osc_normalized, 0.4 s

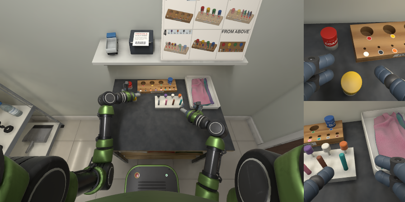R 489 -225 131, 85 -2 -52, -3 -100 -1, 54, tips 0 -36 146, 12 35 146, -12 35 146. L 611 127 108, 75 -14 -64, -18 -98 0, 54, tips 0 36 146, 12 -34 147, -12 -35 147. Base. Head 0 57. Camera 102 0 787, 54 0 -84, 0 -100 0

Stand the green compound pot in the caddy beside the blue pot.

[0.000, 0.002, 0.000, 0.000, 0.000, 0.000, 0.14, 0.000, 0.000, 0.000, 0.000, 0.000, 0.000, 0.000, 0.000, 0.000, -0.142, 0.370, -0.069, -0.007, 0.000, 0.032, 0.15, 0.000, 0.000, 0.000, 0.000, 0.000, 0.000, 0.000, 0.000, 0.000, 0.000, 0.000, 0.000, 0.000, 0.000]
